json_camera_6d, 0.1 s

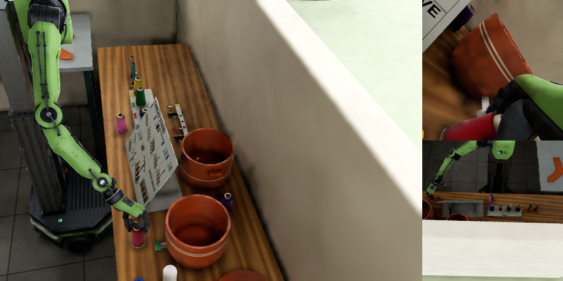R -272 326 1411, 5 94 34, 98 2 -19, 39, tips 15 18 125, 24 71 126, 7 72 125, -10 40 66. Camera 1316, 9 -72 -69
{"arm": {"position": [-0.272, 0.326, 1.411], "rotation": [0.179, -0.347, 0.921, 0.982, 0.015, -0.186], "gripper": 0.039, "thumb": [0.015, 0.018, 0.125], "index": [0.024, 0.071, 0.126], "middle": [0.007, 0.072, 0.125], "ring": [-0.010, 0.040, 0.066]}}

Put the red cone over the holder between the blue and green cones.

{"arm": {"position": [-0.272, 0.327, 1.411], "rotation": [0.180, -0.346, 0.921, 0.982, 0.015, -0.187], "gripper": 0.023, "thumb": [0.016, 0.029, 0.122], "index": [0.023, 0.068, 0.124], "middle": [0.007, 0.069, 0.124], "ring": [-0.010, 0.040, 0.064]}}
